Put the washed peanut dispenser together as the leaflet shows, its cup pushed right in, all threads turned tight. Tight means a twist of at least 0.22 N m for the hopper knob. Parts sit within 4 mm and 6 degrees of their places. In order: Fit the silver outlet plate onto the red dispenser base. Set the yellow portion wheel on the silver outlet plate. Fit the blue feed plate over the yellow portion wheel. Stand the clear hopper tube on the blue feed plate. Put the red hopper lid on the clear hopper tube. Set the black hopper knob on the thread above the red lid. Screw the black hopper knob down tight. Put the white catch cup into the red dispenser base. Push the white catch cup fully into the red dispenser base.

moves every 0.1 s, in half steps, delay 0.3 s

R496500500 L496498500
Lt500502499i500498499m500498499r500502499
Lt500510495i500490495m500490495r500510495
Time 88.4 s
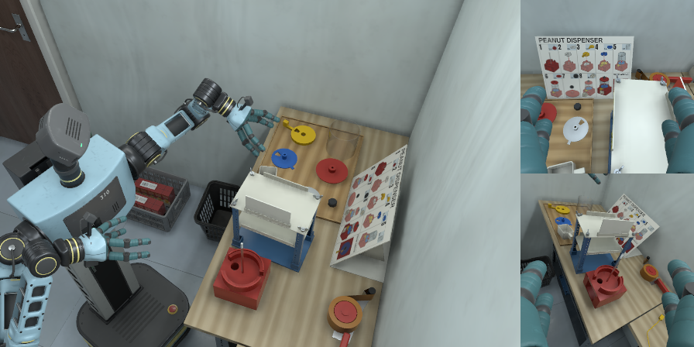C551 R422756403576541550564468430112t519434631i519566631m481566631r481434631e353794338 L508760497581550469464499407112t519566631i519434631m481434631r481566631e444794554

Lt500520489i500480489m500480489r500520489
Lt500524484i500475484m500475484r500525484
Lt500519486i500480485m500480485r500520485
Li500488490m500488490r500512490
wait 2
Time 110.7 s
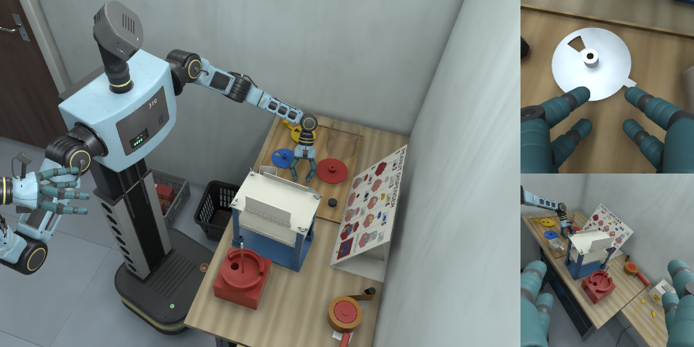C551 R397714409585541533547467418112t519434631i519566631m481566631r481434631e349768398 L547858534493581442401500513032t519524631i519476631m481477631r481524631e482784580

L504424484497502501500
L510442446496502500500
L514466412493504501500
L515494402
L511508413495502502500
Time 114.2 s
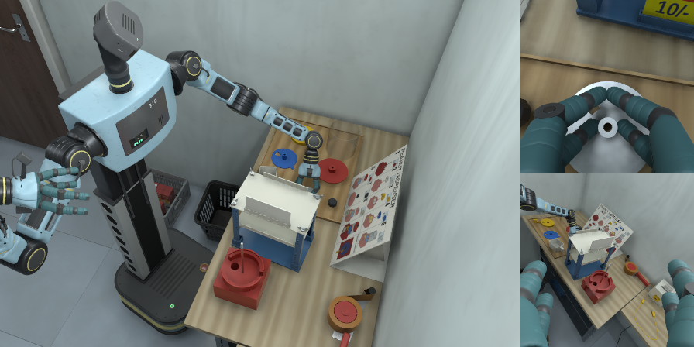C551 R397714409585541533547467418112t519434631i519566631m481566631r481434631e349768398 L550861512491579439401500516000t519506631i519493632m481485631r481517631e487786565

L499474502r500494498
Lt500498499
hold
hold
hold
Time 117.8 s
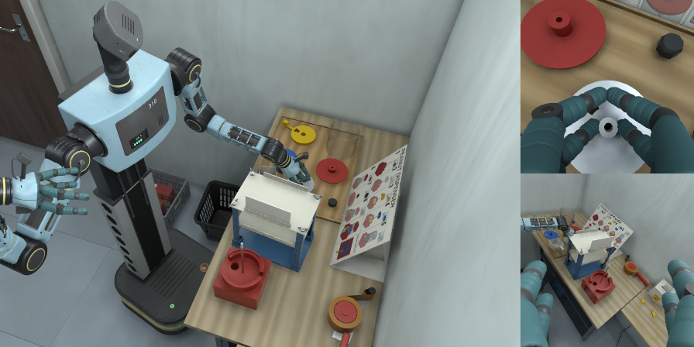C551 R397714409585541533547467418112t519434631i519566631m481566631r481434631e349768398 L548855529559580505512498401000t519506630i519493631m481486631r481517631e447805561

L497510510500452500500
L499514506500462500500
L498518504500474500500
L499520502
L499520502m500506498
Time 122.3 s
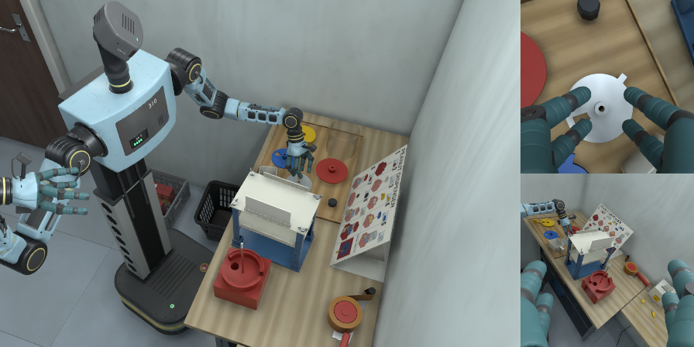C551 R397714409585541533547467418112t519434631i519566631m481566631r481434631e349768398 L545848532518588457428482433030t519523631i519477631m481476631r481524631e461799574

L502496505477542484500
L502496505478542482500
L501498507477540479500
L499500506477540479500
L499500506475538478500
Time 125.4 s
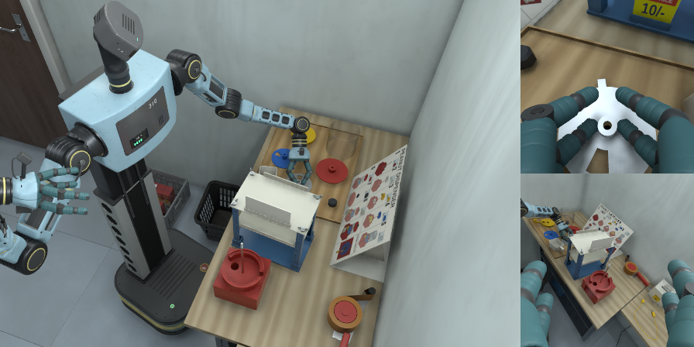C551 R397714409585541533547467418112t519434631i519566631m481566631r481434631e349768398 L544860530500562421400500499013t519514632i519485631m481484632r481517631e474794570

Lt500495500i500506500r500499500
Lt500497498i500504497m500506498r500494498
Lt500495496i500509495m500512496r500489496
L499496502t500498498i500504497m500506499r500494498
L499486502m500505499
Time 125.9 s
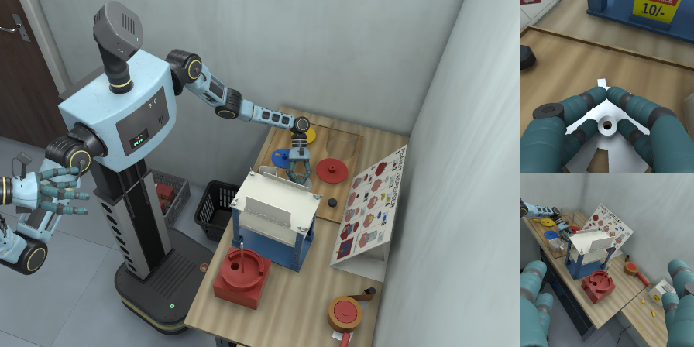C551 R397714409585541533547467418112t519434631i519566631m481566631r481434631e349768398 L544860530500562421400500499000t519506632i519492632m481483631r481518631e474794570

L499472502
L499460502
L497456501
L497466501
hold
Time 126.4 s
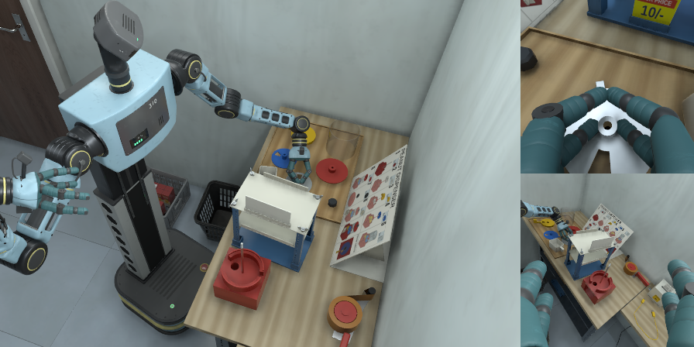C551 R397714409585541533547467418112t519434631i519566631m481566631r481434631e349768398 L544859530500562421400500499000t519506631i519493630m481484631r481516631e473795570

hold
hold
L499498502
hold
L496482500
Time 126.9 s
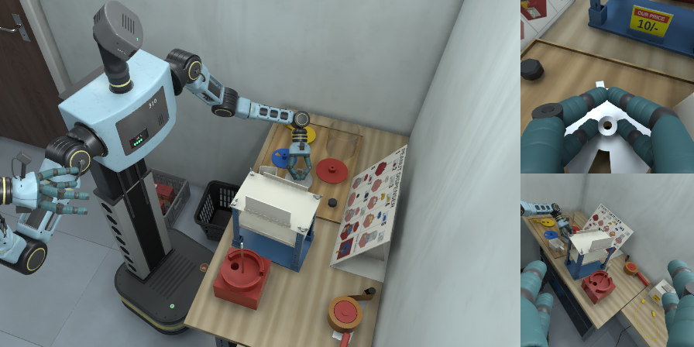C551 R397714409585541533547467418112t519434631i519566631m481566631r481434631e349768398 L544853530500562422400500499000t519506631i519493630m481484631r481516631e471795572

L493456496t500498499i500503498
L488424489
L483392480499500502500
L480374474498500504500i500503499
L478364468497500505500t500499499
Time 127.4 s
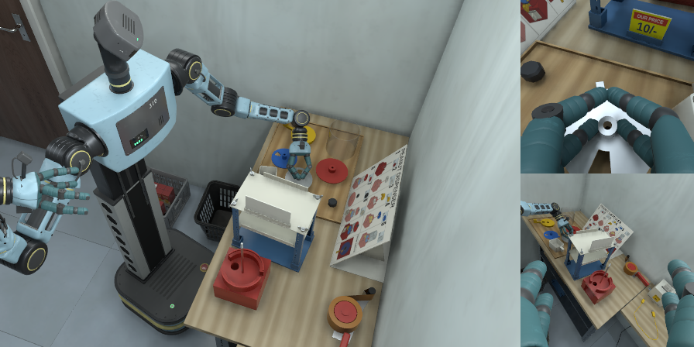C551 R397714409585541533547467418112t519434631i519566631m481566631r481434631e349768398 L544850530500562422400500499000t519506631i519493630m481484631r481516631e470796573

L474364462497502505500
L475364458497502505500
L473366452497498505500t500498500
L471368447497494505500
L468372441497486505500
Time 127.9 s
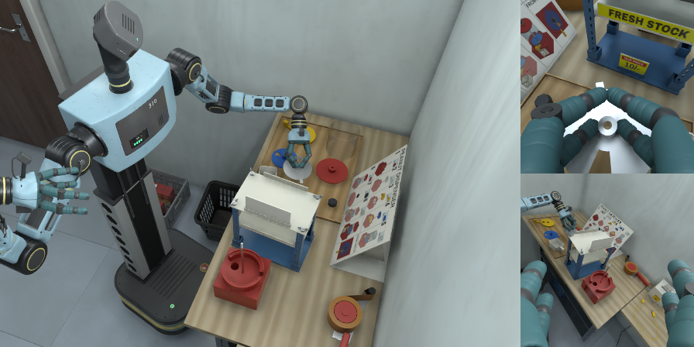C551 R397714409585541533547467418112t519434631i519566631m481566631r481434631e349768398 L540826525500562422400498499000t519506630i519493630m481485631r481516631e465796578

L463376436497480505500t500498499
L462380429497474505500
L461384424496470503500
L459388418496470503500
L455394412497470501500
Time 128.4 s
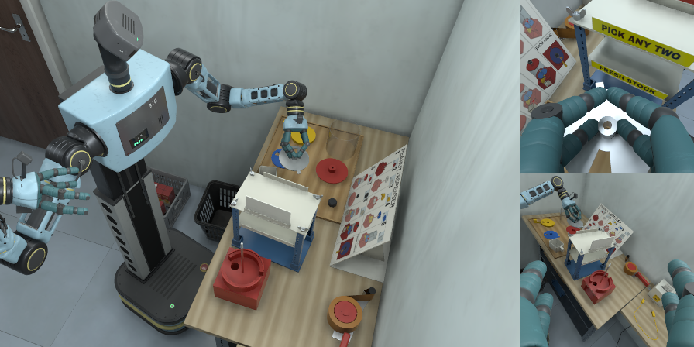C551 R397714409585541533547467418112t519434631i519566631m481566631r481434631e349768398 L534799513503562421400494492000t519506631i519493630m481485631r481516631e466796577

L454402406497470501500
L449408402497470501500
L445418397498470499500
L440426393498470499500
L436438388499470497500
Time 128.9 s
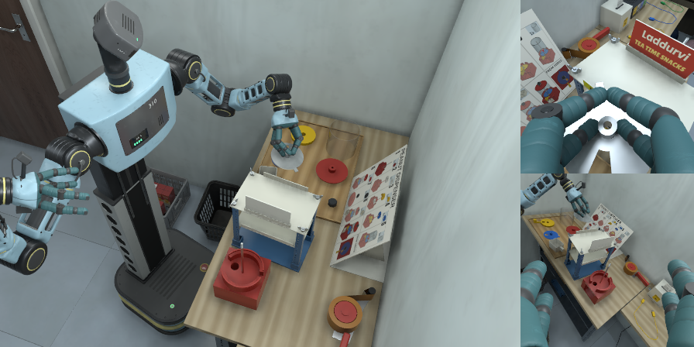C551 R397714409585541533547467418112t519434631i519566631m481566631r481434631e349768398 L526777495519562424404493471000t519506630i519493630m481484631r481516631e472795572

L432448384499470497500
L425464383499470497500
L418478384498470495500
L412496387498470495500
L406514393498470495500
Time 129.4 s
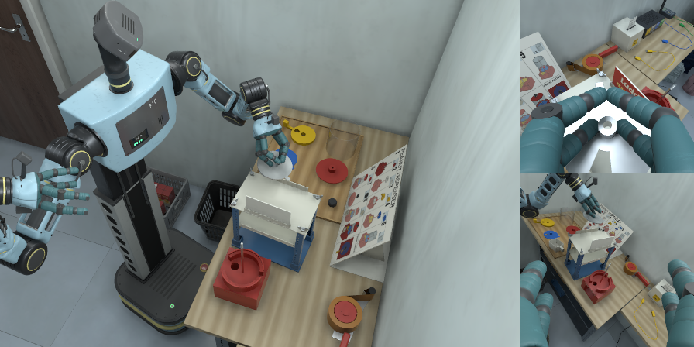C551 R397714409585541533547467418112t519434631i519566631m481566631r481434631e349768398 L515763473535562430413494451000t519506630i519493630m481485631r481516631e484790555

L402534402499470493500
L398550414499470493500e457498413
L397566429499470493500e451504430
L397578442499470493500e440512442
L398588459499472493500e415530456
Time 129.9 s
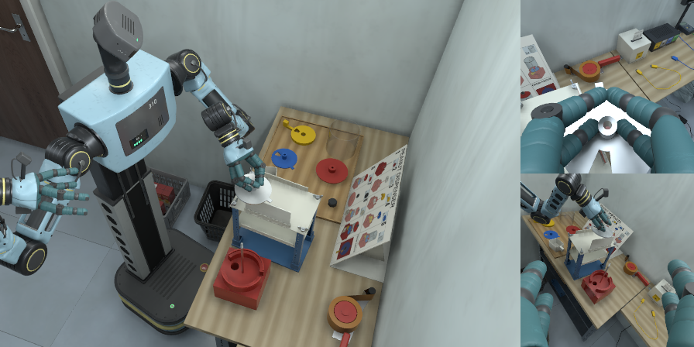C551 R397714409585541533547467418112t519434631i519566631m481566631r481434631e349768398 L498763449552560440426497433000t519506630i519493630m481485631r481516631e484787531

L402594472499472493500e389546472
L411590486501474494500e396542484
L424578495500478496500e427526489
L445556501499484497500e464508491
L471532503
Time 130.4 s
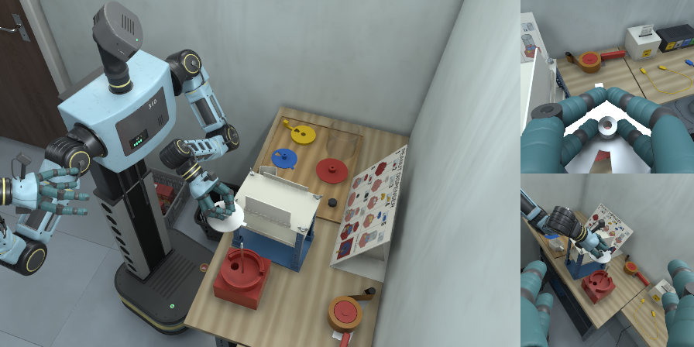C551 R397714409585541533547467418112t519434631i519566631m481566631r481434631e349768398 L478779437567557453442500418000t519506630i519493630m481485631r481516631e469791520

hold
hold
L498500504
hold
hold
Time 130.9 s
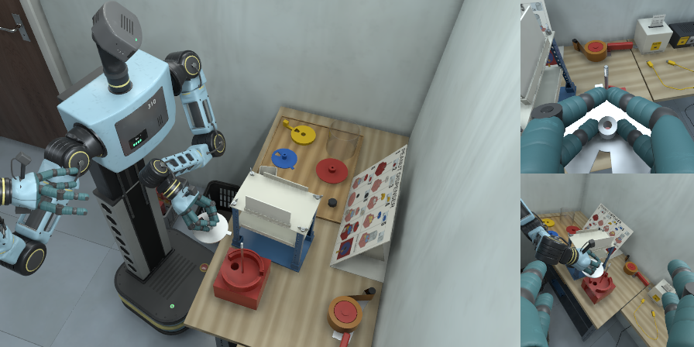C551 R397714409585541533547467418112t519434631i519566631m481566631r481434631e349768398 L467790436573555461452501412000t519506630i519493630m481485631r481516631e460794518

hold
L500498504
hold
hold
hold
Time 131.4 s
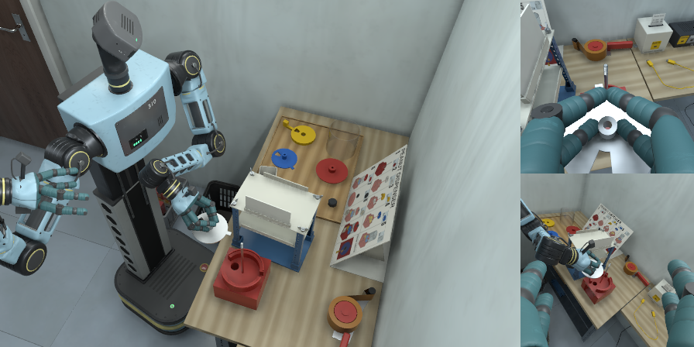C551 R397714409585541533547467418112t519434631i519566631m481566631r481434631e349768398 L467791436573556461452501412000t519506630i519493630m481485631r481516631e460794518

L525498490e500500500
L555498476498502499500e500500500
L586498459
L603498452499504497500
L603496452
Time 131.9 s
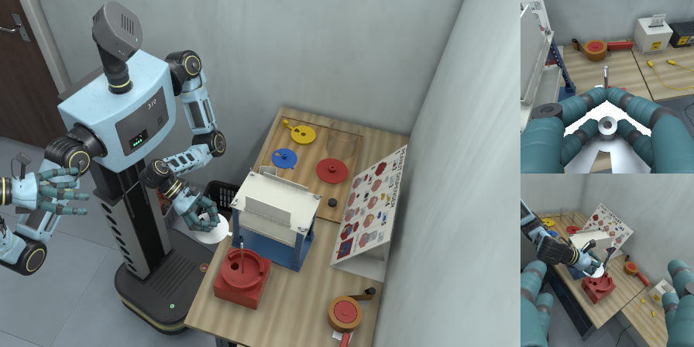C551 R397714409585541533547467418112t519434631i519566631m481566631r481434631e349768398 L469791435573556460452501413000t519506630i519493630m481485631r481516631e460794518

L588496460
L561496473498502499500
L535496484
L516498495
L506502501498502499500
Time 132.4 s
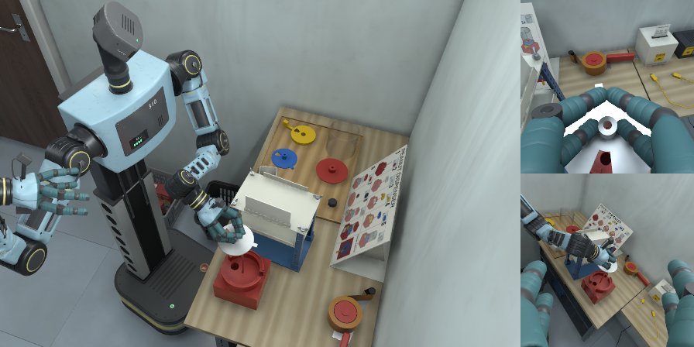C551 R397714409585541533547467418112t519434631i519566631m481566631r481434631e349768398 L488791426573555459450502413000t519506630i519493630m481485631r481516631e464792517

L503508504
L500514504
L498518504e504502505
L498518504
L499512502
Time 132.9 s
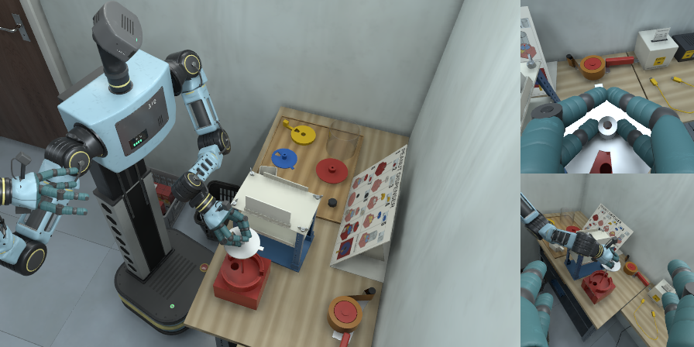C551 R397714409585541533547467418112t519434631i519566631m481566631r481434631e349768398 L492791424573554458449501414000t519506630i519493630m481485631r481516631e465791516

hold
hold
hold
hold
hold
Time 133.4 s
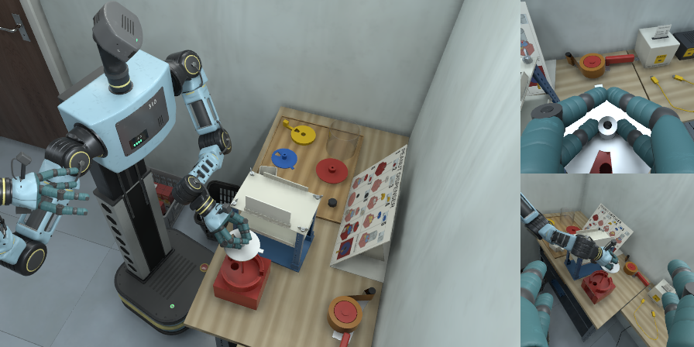C551 R397714409585541533547467418112t519434631i519566631m481566631r481434631e349768398 L492794424573554458449501414000t519506630i519493630m481485631r481516631e466792517

L500524504
L500550504501500503500
L500574504502500505500
L501586503504500506500
L498592504504500506500e491510513
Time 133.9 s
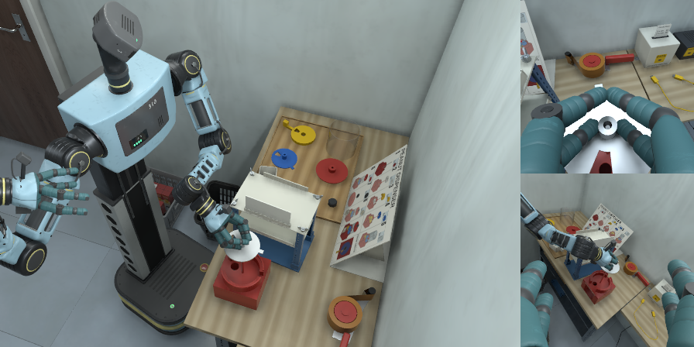C551 R397714409585541533547467418112t519434631i519566631m481566631r481434631e349768398 L492796424573554458449501414000t519506630i519493630m481485631r481516631e465792518

L499594502504500506500e494508512
L498596504504502506500
L500594504504502506500
L500584504
L500574504503500504500
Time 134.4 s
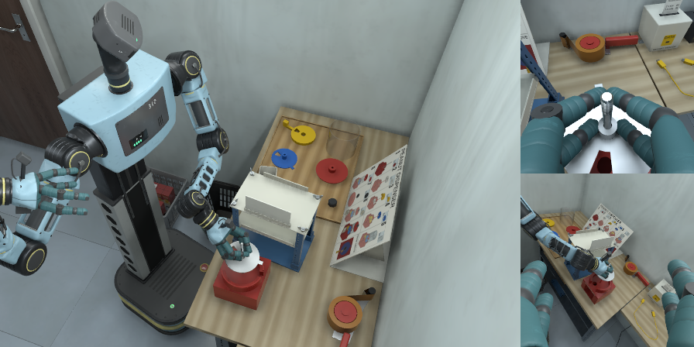C551 R397714409585541533547467418112t519434631i519566631m481566631r481434631e349768398 L492815424571558460450501414000t519506630i519493630m481485631r481516631e463795521

L498560504501500503500
L498550504
L498542504
L500538504
L500532504
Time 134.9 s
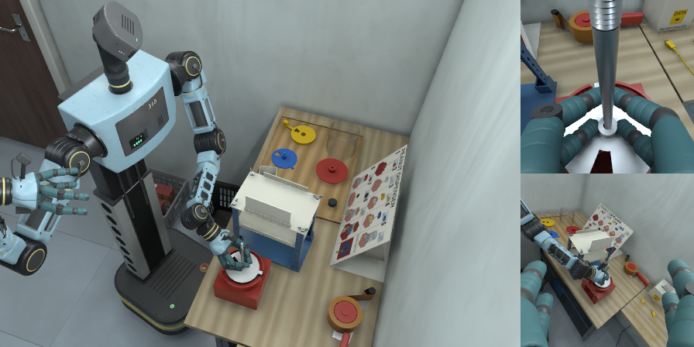C551 R397714409585541533547467418112t519434631i519566631m481566631r481434631e349768398 L492831424569561460449502414000t519506630i519493630m481485631r481516631e461796522

L499524502
L498514504
hold
hold
hold
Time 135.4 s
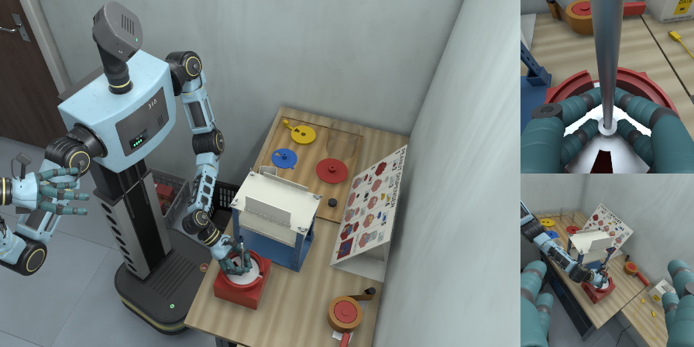C551 R397714409585541533547467418112t519434631i519566631m481566631r481434631e349768398 L492838424569561460449501414000t519506630i519493630m481485631r481516631e459797522

hold
Lt500500499i500502499m500504499r500496499
Lt500507500i500495500m500499499r500500499
Lt500514501i500487501m500494500r500505500
Lt500515501i500485501m500493500r500506500
Lm500493500r500506500
Lm500496500
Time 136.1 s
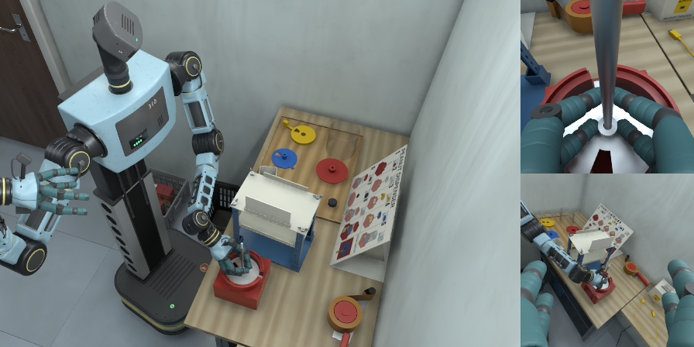C551 R397714409585541533547467418112t519434631i519566631m481566631r481434631e349768398 L492839424569561460449501414002t519509630i519491630m481484631r481517631e459797522

Lt500502500i500497500
hold
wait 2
L488480510
L476460517t500499500i500502500m500501500
L463440524i500501500r500499500
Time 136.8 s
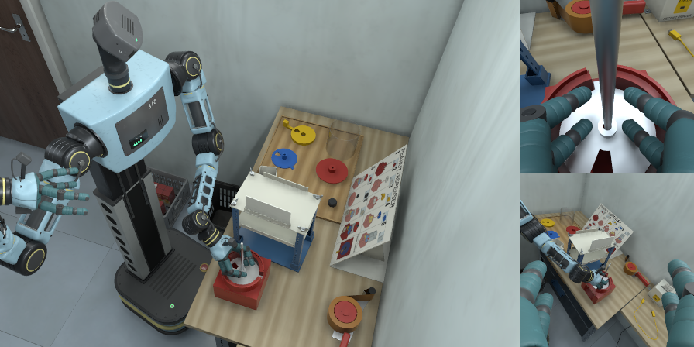C551 R397714409585541533547467418112t519434631i519566631m481566631r481434631e349768398 L492839424569561460449501414030t519523631i519477631m481477631r481523631e459797522

L457424527
L455400526504504502500
L459380524507508504500e503498499
L465366525511518510500e514492494
L473358531513528518500e523488490
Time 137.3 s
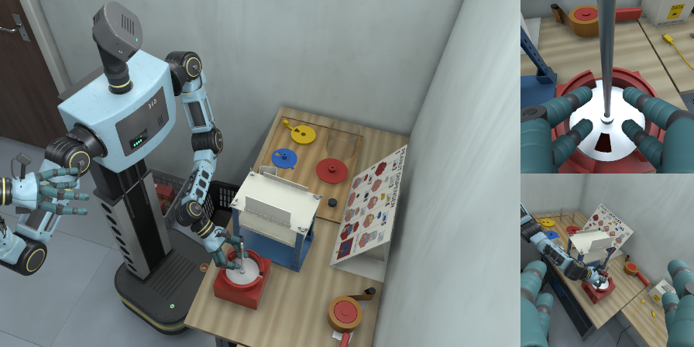C551 R397714409585541533547467418112t519434631i519566631m481566631r481434631e349768398 L486829427568561460449501414028t519522631i519478631m481477631r481523631e458798525

L478358543515536523500e528488490
L482360552514540525500e529486488
L489366566510544523500e530486491
L496372579509546522500e530484493
L503386594506548519500
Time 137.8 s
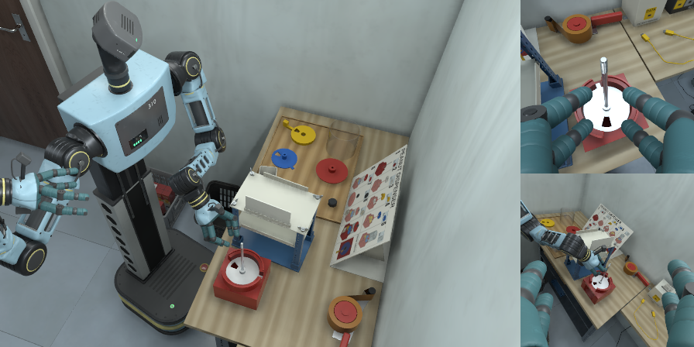C551 R397714409585541533547467418112t519434631i519566631m481566631r481434631e349768398 L479802433554571455435501424028t519522631i519478631m481478631r481523631e461798525

L513400606503550515500e573476529
L525420618502550514500e600470563
L532436629499550511500e607468593
L540454637498550508500e591470625
L543468639495552504500e571470656
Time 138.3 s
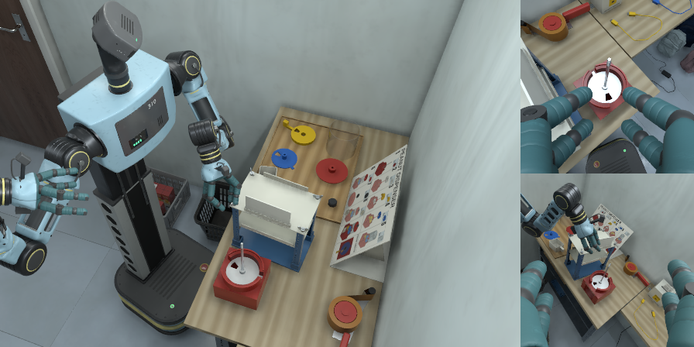C551 R397714409585540533547467418112t519434631i519566631m481566631r481434631e349768398 L479778450526579445414493449028t519522631i519478631m481478631r481523631e468795526

L545484640495552502500e547464684
L548496639494552499500e517456702
L549506637493550496500e484458697
L550514634492550494500e458458678
L552522630490550488500
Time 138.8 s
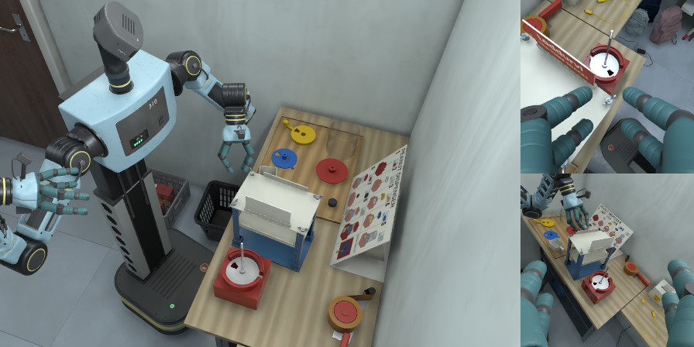C551 R397714409585541533547467418112t519434631i519566631m481566631r481434631e349768398 L487771477502578438402489483028t519522631i519478631m481478631r481523631e485790553

L552528626491550486500e432482607
L551536623490548484500e435484583
L552540621491548482500e442476574
L550544620493546478500e450470567
L550546618494546477500e460456565
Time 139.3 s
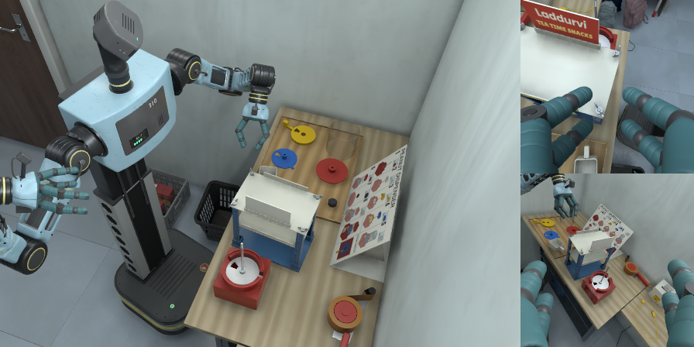C551 R397714409585541533547467418112t519434631i519566631m481566631r481434631e349768398 L497775503484575436402495519028t519522631i519478631m481478631r481523631e477784586

L547548614495546475500e468454558
L547550610496544473500e476450551
L546552607496544473500e482460540
L544552603497544471500e486458536
L543554601499544470500e492468525
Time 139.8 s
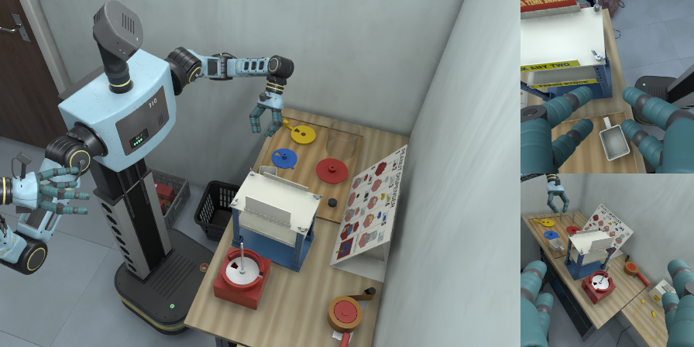C551 R397714409585541533547467418112t519434631i519566631m481566631r481434631e349768398 L507785527474575439414511550028t519522631i519478631m481478631r481523631e467778600

L542554598500542469500e494464524
L540556597500542469500e498466521
L539556594503542468500e498472517
L536558593505542469500e500482509
L535558590506540467500e502488505
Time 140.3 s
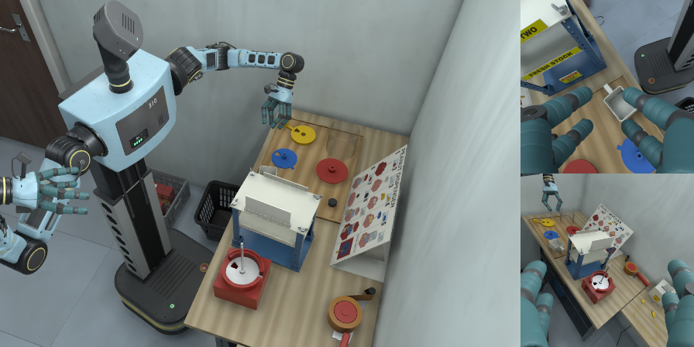C551 R397714409585541533547467418112t519434631i519566631m481566631r481434631e349768398 L516796547471579445437528573028t519522631i519478631m481478631r481523631e464770607

L534560587508540468500
L532560586509540469500
L530560585509542469500
L529562584512542468500
L528562582512540468500
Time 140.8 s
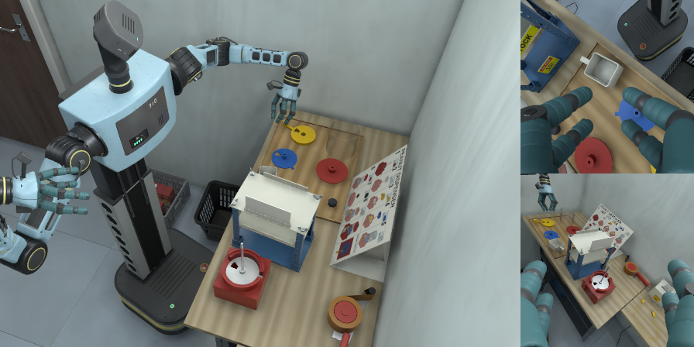C551 R397714409585541533547467418112t519434631i519566631m481566631r481434631e349768398 L524808565475586455469537587028t519522631i519478631m481478631r481523631e464766609

L526562581514540469500
L524564580516540470500
L522566579517540471500
L521566578519540472500
L519568577519540472500
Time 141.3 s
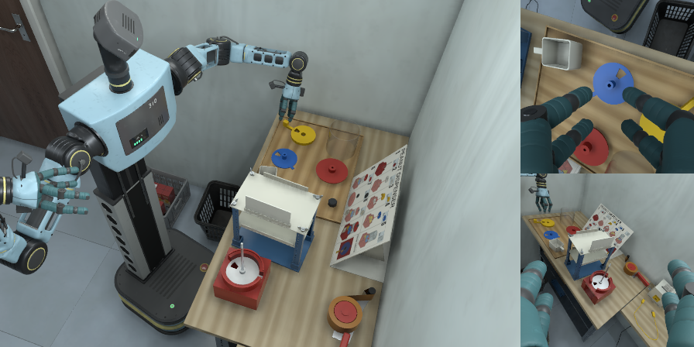C551 R397714409585541533547467418112t519434631i519566631m481566631r481434631e349768398 L530821582483593467503534594028t519522631i519478631m481478631r481523631e464766609

L515570575521542473500
L513572574521542473500
L509574574523540473500
L505574573524540474500
L500572565521536481500
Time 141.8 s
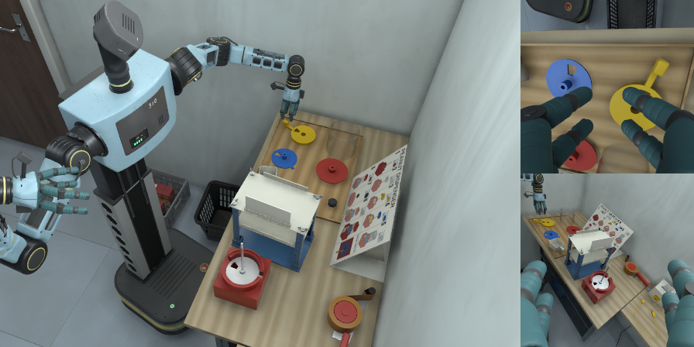C551 R397714409585541533547467418112t519434631i519566631m481566631r481434631e349768398 L535835598494598482536519591028t519522631i519478631m481478631r481523631e463766610

L498566557516532490500
L498546539509522496500
L498524521
hold
hold
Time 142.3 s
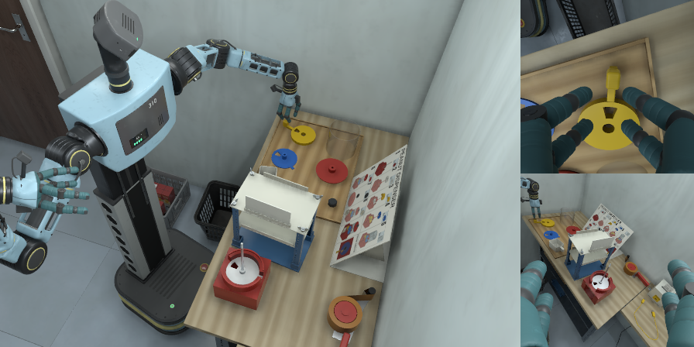C551 R397714409585541533547467418112t519434631i519566631m481566631r481434631e349768398 L536849611503600495560502580028t519522631i519478631m481478631r481523631e462768609

hold
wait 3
L499500497
hold
hold
hold
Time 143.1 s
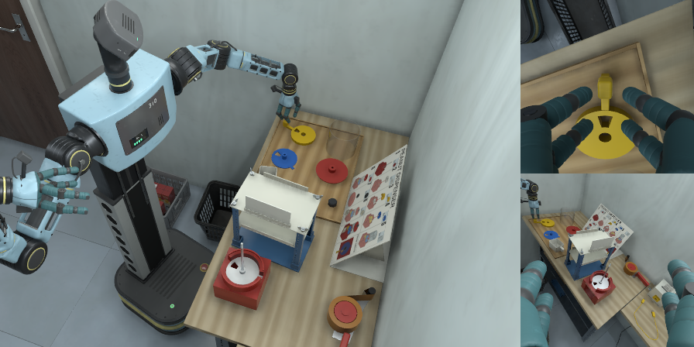C551 R397714409585541533547467418112t519434631i519566631m481566631r481434631e349768398 L536851613504600496562501578028t519522631i519478631m481478631r481523631e463769608

hold
L498522499
L496544498
L496558498
L498558499
L498548499
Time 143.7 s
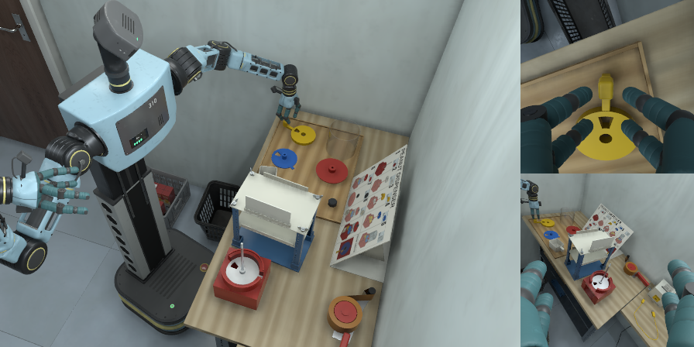C551 R397714409585541533547467418112t519434631i519566631m481566631r481434631e349768398 L536853612504600496562501578028t519522631i519478631m481478631r481523631e463769608

L498536499
L498520499
L498510499
hold
Lt500495500i500505500m500505500r500496500
